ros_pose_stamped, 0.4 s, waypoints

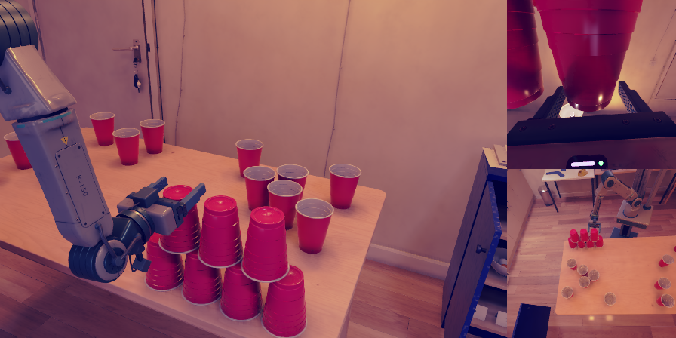R 512 -244 240, 92 36 12, -35 93 -10, 85. Base. Camera 133 -866 620, 62 66 -43, 74 -67 3
pose: {position: {x: 0.5121, y: -0.2436, z: 0.2400}, orientation: {x: -0.156, y: 0.645, z: 0.101, w: 0.741}}
gripper: {position: 0.0849}
base: {forward: 0.0000, left: 0.0000, turn_left: 0.000}

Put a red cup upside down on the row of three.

pose: {position: {x: 0.5577, y: -0.2137, z: 0.3081}, orientation: {x: -0.317, y: 0.622, z: -0.171, w: 0.695}}
gripper: {position: 0.1048}
base: {forward: 0.0001, left: 0.0000, turn_left: 0.000}
